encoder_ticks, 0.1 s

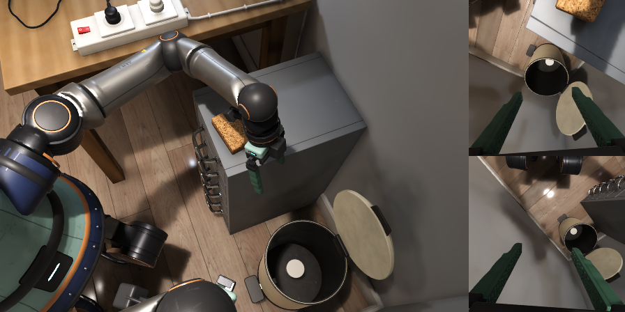R joints 132 -17 -125 29 -31 106 -139, 472 40 897, 0 0 -100, 0 100 0, 80. L joints 69 71 -50 104 86 -97 19, 450 367 705, 23 -9 -97, 20 98 -5, 80. Torso joints 26. Camera 501 50 1443, -17 40 -90, 92 40 0
3548,1853,629,2373,1691,3257,471,80,2831,2854,1479,3230,3027,946,2261,80,26

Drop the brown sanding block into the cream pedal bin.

3549,1853,629,2374,1691,3256,471,80,2825,2939,1503,3253,3095,905,2135,80,26
